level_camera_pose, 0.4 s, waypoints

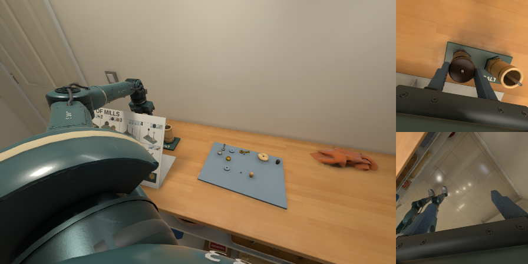R 636 185 -239, 0 100 0, 68 0 -73, 110. L -278 427 670, 4 99 17, 96 1 -27, 49. Base. Head 47 37. Camera 1439, 0 60 80, 100 0 0
R659546190500600500568500427110 L431607418504599517596501473049 B500500500 E500500

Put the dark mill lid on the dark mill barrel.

L431609418504599517596501473043
